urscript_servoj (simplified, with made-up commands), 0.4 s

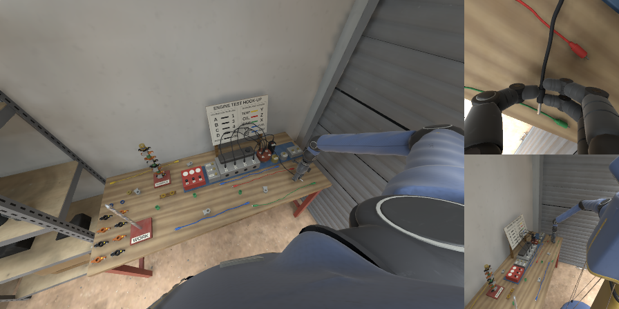R joints 52 71 -93 83 -49 -8 164, 567 -694 28, 1 -1 -100, 44 -90 1, 5, tips 0 -15 158, 15 11 159, -15 13 159. Torso joints 926. Base. Camera 130 -37 1011, 62 -21 -75, -33 -94 -1
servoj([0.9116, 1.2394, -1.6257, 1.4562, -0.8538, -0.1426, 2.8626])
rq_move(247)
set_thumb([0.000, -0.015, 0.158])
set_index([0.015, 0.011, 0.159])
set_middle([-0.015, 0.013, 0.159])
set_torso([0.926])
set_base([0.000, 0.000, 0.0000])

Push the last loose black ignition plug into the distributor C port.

servoj([0.9285, 1.3668, -1.5285, 1.6077, -0.7676, -0.1081, 2.8677])
rq_move(255)
set_thumb([0.000, 0.000, 0.149])
set_index([0.015, 0.000, 0.153])
set_middle([-0.015, 0.001, 0.153])
set_base([0.000, 0.000, 0.0006])
